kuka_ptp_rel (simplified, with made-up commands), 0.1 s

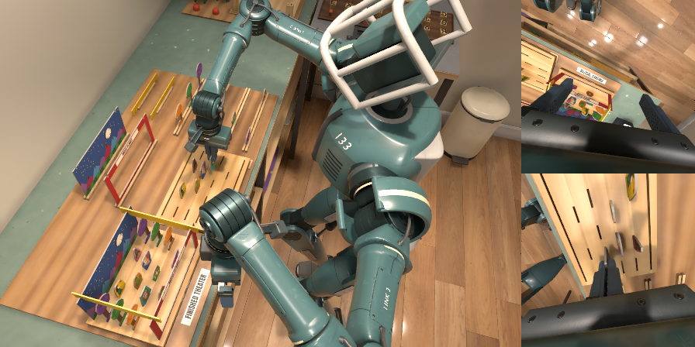R joints 103 32 -111 106 -83 74 -4, 431 -110 112, 0 0 -100, 97 -25 0, 2. L joints 123 71 -92 114 -67 112 -133, 350 327 328, 0 0 -100, 0 100 0, 110. Torso joints 374. Base. Camera 314 617 1046, -2 -58 -81, -100 -1 4

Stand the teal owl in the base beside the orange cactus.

R: PTP_REL {A1 -0.72, A2 -3.80, A3 0.83, A4 -3.10, A5 0.52, A6 0.30, A7 0.77}
R: GRIP(0.0)
